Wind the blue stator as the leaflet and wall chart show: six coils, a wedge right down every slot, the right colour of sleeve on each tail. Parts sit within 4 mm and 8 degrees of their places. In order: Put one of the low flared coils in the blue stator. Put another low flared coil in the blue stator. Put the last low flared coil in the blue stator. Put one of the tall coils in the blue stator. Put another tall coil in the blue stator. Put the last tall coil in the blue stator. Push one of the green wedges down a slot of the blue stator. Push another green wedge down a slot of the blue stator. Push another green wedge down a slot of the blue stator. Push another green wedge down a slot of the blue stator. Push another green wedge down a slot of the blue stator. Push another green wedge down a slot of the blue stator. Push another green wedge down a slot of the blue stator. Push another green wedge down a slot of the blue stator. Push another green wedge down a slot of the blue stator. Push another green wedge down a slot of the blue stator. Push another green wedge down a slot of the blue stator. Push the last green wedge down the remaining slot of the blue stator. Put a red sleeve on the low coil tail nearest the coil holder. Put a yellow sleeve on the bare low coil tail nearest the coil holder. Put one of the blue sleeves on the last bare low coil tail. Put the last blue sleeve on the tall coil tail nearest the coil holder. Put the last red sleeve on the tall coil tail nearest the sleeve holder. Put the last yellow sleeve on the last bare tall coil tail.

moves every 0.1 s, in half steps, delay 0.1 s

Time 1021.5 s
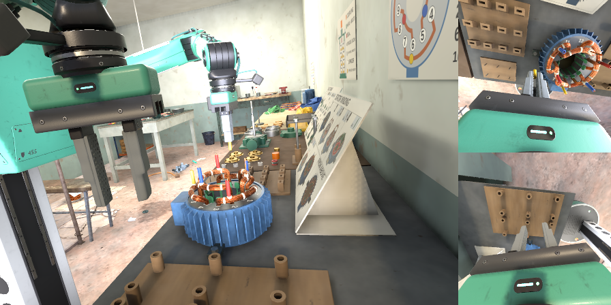C514 R468527317501600500400501496032e385470274 L498534425499600500475499403007e475458516

L525454397e514492397
L524456401500500500500e509494395
L521458402e504498397
L518474420e502508415
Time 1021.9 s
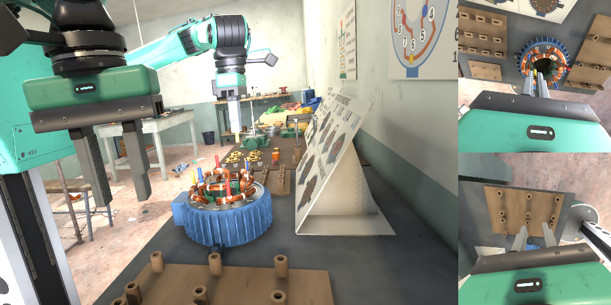C514 R468527317501600500400501496032e385470274 L504524400497600500475499403007e478455489

L513492441498500500500e500510433
L508518473
L501532494
L498530502
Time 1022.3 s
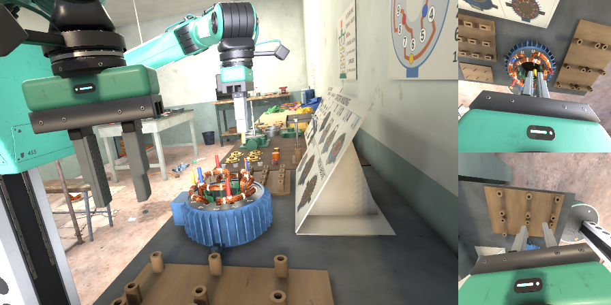C514 R468527317501600500400501496032e385470274 L506525392497600499475498403007e478456481

L497518503
L498508502
L498504502
hold
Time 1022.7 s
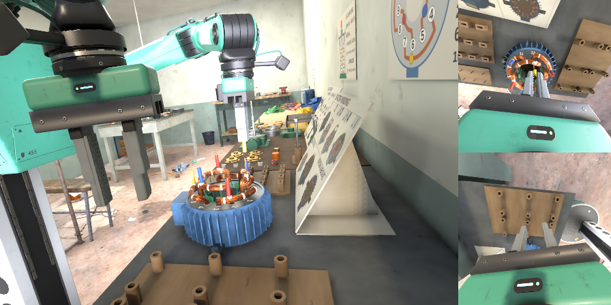C514 R468527317501600500400501496032e385470274 L506529392497600499475498403007e478459481

hold
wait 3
L499498506
hold
hold
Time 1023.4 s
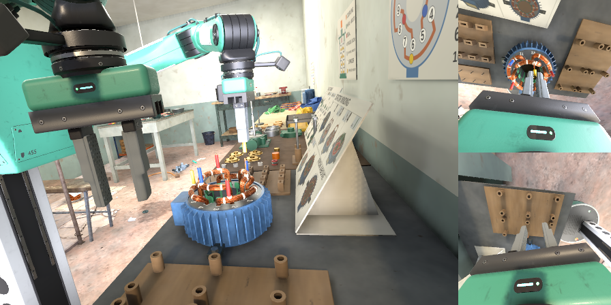C514 R468527317501600500400501496032e385470274 L506529392497600499475498403007e478459481

hold
L498502502
L498504502
L497504503
hold
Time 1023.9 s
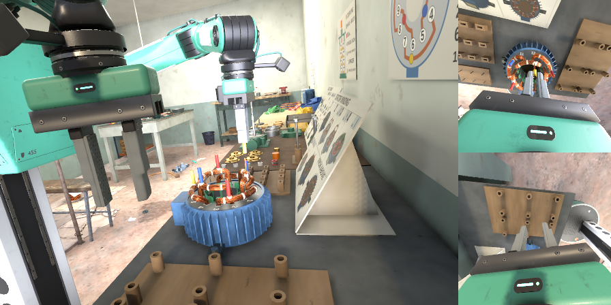C514 R468527317501600500400501496032e385470274 L506530392497600499475498403007e479460481

hold
hold
L497504503500500498500
L495510503
L495514503502500498500
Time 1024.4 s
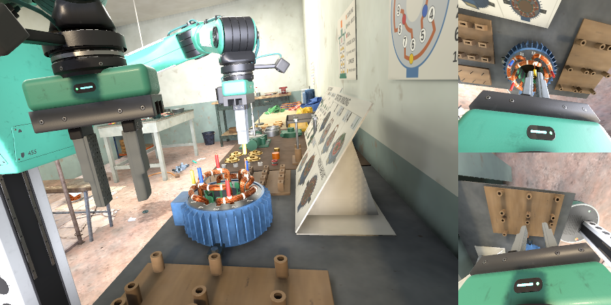C514 R468527317501600500400501496032e385470274 L505531392497600499475498403007e479460481

L497514503
L498510502
hold
hold
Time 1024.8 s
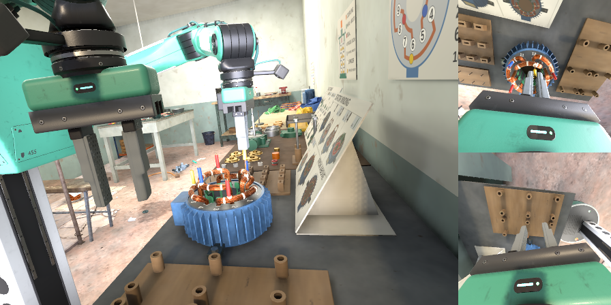C514 R468527317501600500400501496032e385470274 L505534392498600500475500403007e479461481

hold
L497514503
L495530503
L495538503e502514492
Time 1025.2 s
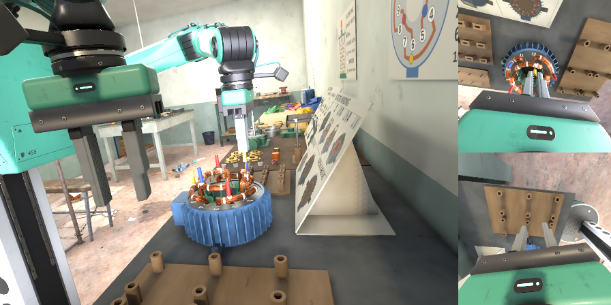C514 R468527317501600500400501496032e385470274 L505536392498600500475500403007e479462481

L495536503500502498500e502514492
L497520503
hold
hold
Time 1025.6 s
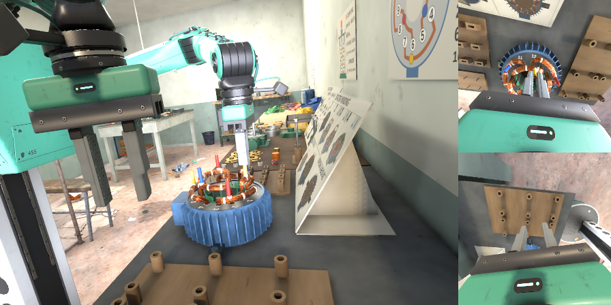C514 R468527317501600500400501496032e385470274 L505542392499600500474500403007e479464480

L498498502
L498498502500498500514
hold
hold
hold
